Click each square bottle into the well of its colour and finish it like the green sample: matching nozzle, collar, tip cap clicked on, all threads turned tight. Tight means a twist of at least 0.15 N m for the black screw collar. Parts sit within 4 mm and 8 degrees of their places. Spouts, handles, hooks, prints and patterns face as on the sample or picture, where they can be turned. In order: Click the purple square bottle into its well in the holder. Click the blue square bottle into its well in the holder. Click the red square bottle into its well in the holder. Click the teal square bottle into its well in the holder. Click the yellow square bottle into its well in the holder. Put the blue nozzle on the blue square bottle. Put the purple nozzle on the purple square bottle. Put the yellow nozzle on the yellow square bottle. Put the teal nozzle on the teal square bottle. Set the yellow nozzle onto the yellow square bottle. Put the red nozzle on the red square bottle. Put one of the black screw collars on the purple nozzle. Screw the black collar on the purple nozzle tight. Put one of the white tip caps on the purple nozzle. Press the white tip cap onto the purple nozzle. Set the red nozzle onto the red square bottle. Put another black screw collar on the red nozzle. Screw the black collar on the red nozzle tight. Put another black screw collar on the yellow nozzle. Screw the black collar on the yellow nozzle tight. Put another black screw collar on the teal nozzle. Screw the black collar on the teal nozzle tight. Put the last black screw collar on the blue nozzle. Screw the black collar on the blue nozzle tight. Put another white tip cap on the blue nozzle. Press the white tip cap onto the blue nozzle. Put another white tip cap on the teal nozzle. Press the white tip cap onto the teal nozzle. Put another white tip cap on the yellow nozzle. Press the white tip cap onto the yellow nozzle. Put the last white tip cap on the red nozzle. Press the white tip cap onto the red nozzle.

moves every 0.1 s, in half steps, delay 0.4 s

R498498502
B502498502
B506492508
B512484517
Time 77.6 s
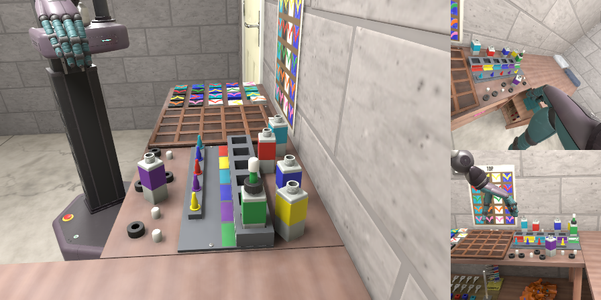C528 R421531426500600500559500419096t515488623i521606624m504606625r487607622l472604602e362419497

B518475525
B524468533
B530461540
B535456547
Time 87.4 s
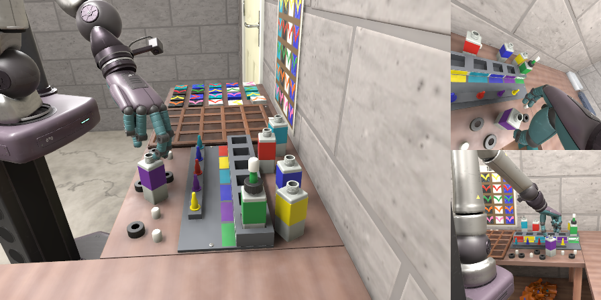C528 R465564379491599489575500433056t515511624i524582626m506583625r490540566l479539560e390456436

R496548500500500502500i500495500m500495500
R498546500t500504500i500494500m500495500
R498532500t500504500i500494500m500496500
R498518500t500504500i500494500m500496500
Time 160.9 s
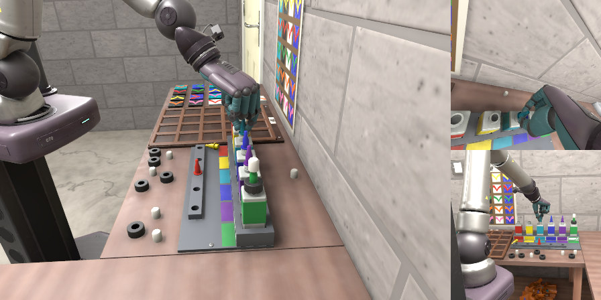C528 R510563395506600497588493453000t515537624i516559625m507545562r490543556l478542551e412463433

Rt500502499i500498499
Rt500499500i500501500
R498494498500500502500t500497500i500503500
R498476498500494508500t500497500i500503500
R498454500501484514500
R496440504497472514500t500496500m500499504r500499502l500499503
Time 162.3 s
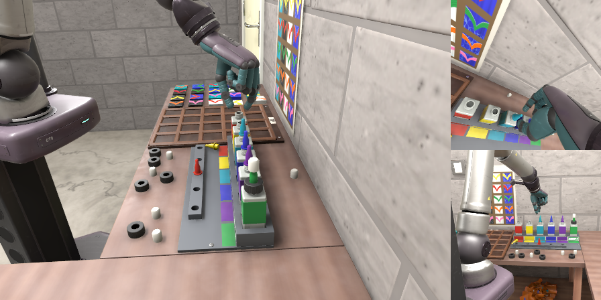C528 R507551399498600491598500480009t515530624i515565626m506543570r490541562l478540556e404460427

R472538542486456499500m500500501
R472540542486456497500r500499501l501500501
R474542540488454497500
R474544538488454495500
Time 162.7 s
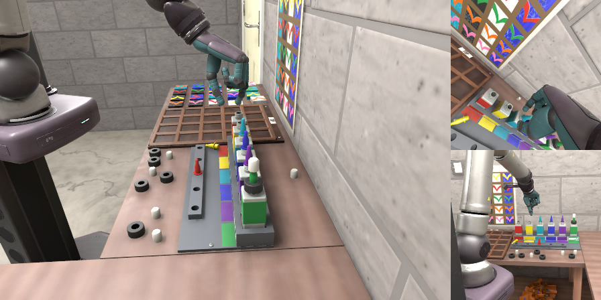C528 R502554408502598482600500510010t515529625i515565626m506543573r490541564l478540558e398458425

R474546536490456493500
R474548536490456493500
R474548534490456493500
R476548531490454493500
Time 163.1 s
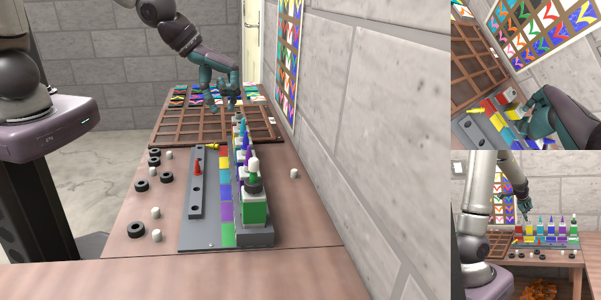C528 R499560414508597476595500532010t515529625i515565626m507543574r490540566l479539559e397458421

R476548531489454491500
R478550529491454490500
R479550527491456488500
R481552523493458488500
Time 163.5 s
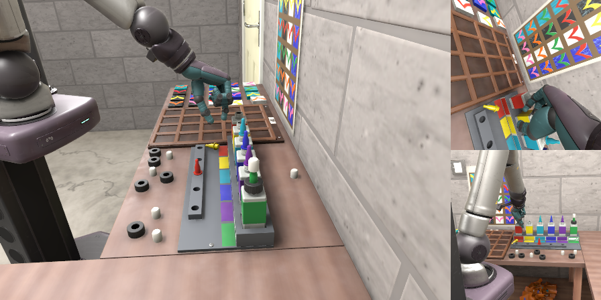C528 R495569421520594473581500559010t515529625i515565626m507543574r490540566l479539559e398462408

R483548519493460490500
R489534511496472494500
hold
hold
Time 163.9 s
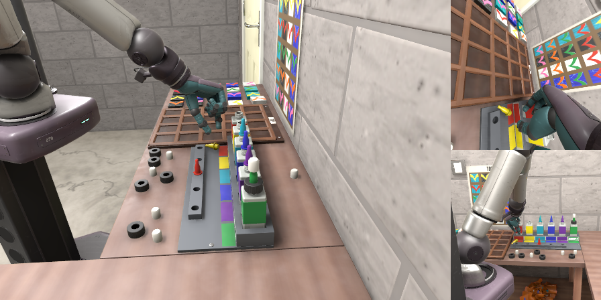C528 R492577426531591474565500576010t515529625i515565626m507543574r490540566l479539559e400467397

R498500500
R498500500
R498502500
R500512500
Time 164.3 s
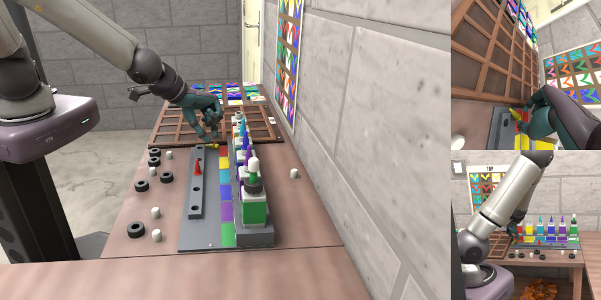C528 R491583428539589477550500587010t515529625i515565626m507543574r490540566l479539559e402475386

R500524502
R500530502
R500526500
R498516500
R498506500500500498500
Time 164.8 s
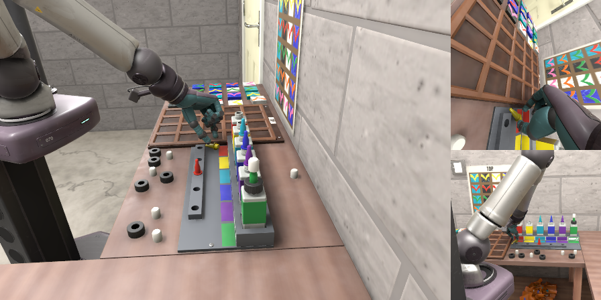C528 R491584428539589477549500587010t515529625i515565626m507543574r490540566l479539559e402475385

hold
hold
hold
R498500498500498500500t500506500i501494500
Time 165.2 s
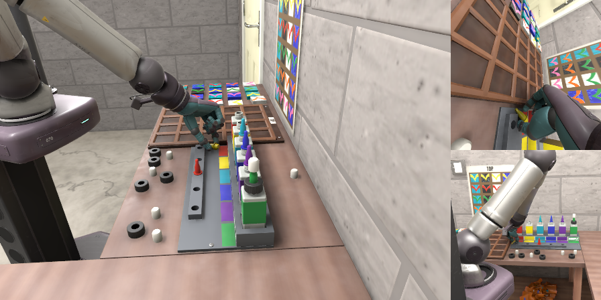C528 R491589428539589477550500587010t515529625i515565626m507543574r490540566l479539559e406478384

hold
Rt500506500i501493500
R498500500t500506500i501493500
R498502500500502500500t500502499i500497499
Rt501507497i501492497m500500499
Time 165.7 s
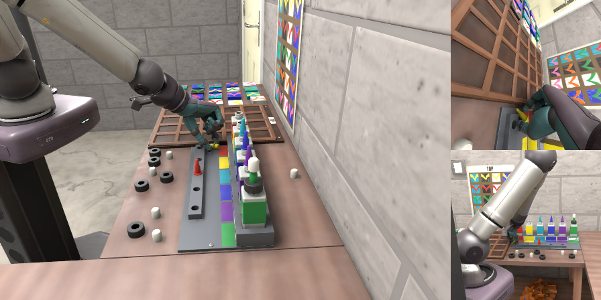C528 R491589429540589477549500587008t515530625i515563626m507543574r490540566l479539559e406478384

Rt501512496i502488495m500500497r500500497l500500497
Rt502515495i503485494
Rm500500497r500500497
Rm500500497r500500497l501501498
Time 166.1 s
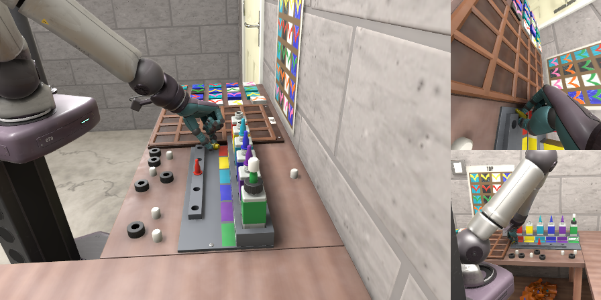C528 R491589428540589478549500587001t515535625i516559627m506543574r490540566l479539559e406479383

Rm500500497l501501498
R498496500500502500500m500500497r500500497l501501498
R498466500502504502500m500500497r500501497l500500498
R500432498504508506500
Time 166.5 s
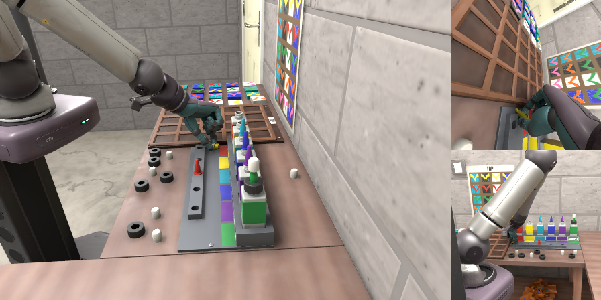C528 R491589428540589477549500587000t515536624i516557625m507543571r490540563l479540556e406479383

R506414494507518512500t502510497i501490497m500500497r500501497l500500498
R510420491511528517500t501507498i500494498r500501498l500501498
R514436491515534521500m500501498l500501499
R513448489519536523500m500501500r500501500
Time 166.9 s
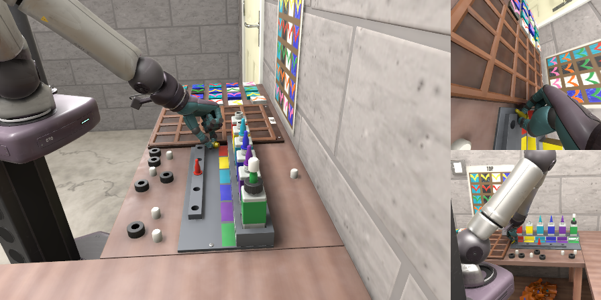C528 R491586428539589477551500586000t515536624i517557625m507544567r490541559l479541553e405478384

R513458487519538521500i501492498
R511466487521538521500
R511470487521538519500
R511474487523538519500
